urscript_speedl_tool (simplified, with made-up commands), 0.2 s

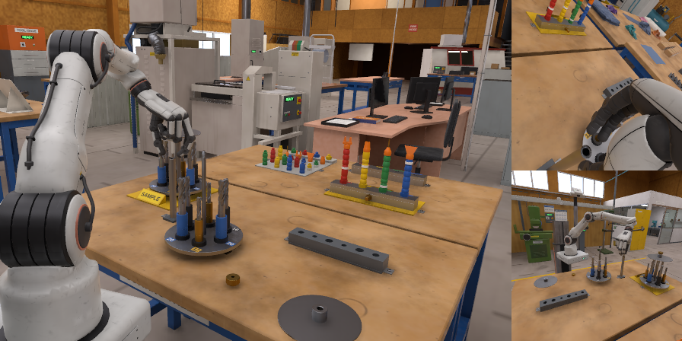R -255 304 1253, 1 100 0, 99 -1 -15, 41, tips 22 35 177, 34 98 179, 9 98 178, -14 57 94, -30 55 84. Base. Camera 539, 1 28 96, 100 -3 0

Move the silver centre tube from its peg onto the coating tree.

speedl(in_tool([0.007, -0.004, 0.049, 0.01, 0.00, 0.00]), a=5)
rq_move(197)
set_thumb([0.000, 0.018, 0.000])
set_index([0.000, -0.023, -0.002])
set_middle([0.000, -0.016, 0.000])
set_ring([0.000, 0.000, 0.000])
set_little([0.000, 0.000, 0.000])
set_base([0.000, 0.000, 0.00])
